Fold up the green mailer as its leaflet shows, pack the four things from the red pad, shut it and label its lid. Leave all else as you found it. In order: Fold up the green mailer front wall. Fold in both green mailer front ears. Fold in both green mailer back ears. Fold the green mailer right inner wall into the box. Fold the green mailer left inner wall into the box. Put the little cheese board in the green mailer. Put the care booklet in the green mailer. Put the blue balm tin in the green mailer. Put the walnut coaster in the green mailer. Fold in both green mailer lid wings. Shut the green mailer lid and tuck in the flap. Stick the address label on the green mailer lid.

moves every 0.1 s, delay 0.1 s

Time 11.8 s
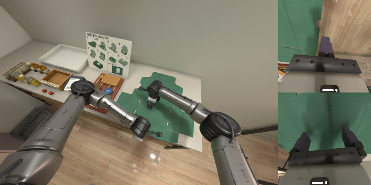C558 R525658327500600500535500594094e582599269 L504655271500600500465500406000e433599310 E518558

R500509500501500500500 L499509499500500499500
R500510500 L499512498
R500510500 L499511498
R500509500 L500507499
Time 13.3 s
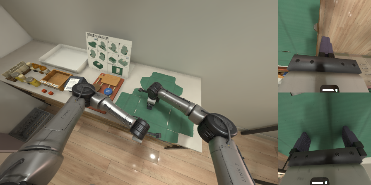C558 R525663327500600500535500594094e580601268 L503660270501600500465500406000e432603308 E518558

hold
L500504501
L500509503e503500499
L500510503
L501507503501500500500
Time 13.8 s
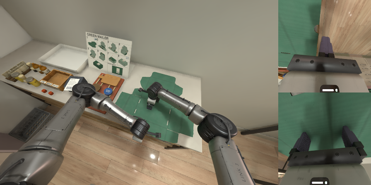C558 R525663327500600500535500594094e580601268 L504663271500600500465500406000e432603308 E518558

L501504504
L502501505
L502500505
L501500504
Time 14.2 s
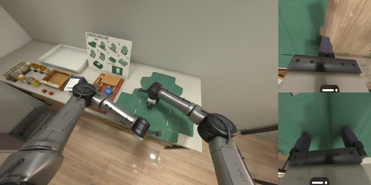C558 R525663327500600500535500594094e580601268 L505664273500600501465501406000e432603308 E518558

L501500503
hold
L501496502
L500493502
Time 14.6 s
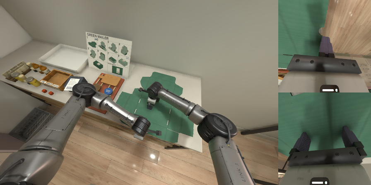C558 R525663327500600500535500594094e580601268 L505663274500600500465500406000e432602308 E518558

L501490503
L501488503
R500512496 L501486504
L502485505
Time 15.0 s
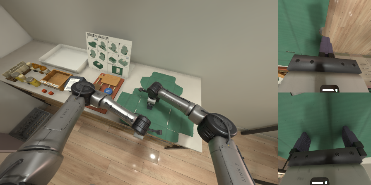C558 R525663327500600500535500594094e580601268 L505659274500600500466500406000e432600309 E518558

L503484507502500500500
L504483510503500499500
L506484514507500497500
L507486519511500496500
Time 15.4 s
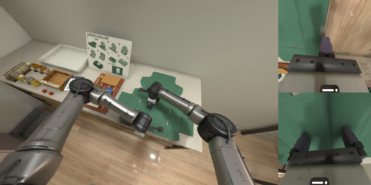C558 R526663328500600500535500594094e580601268 L506652278501600504466504406000e432596311 E518558

L509490523513500495500
L510496527514500495500
L511504529513500495500
L511511529511500496500
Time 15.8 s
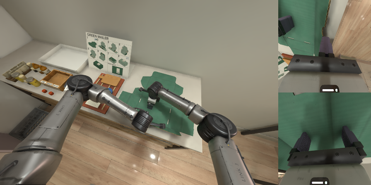C558 R526663328500600500535500594094e580601268 L511649289509597524466525409000e433592311 E518558

L509510525508500497500
L508510523507500498500
L508515521506500498500
L506516517504500498500e502503499
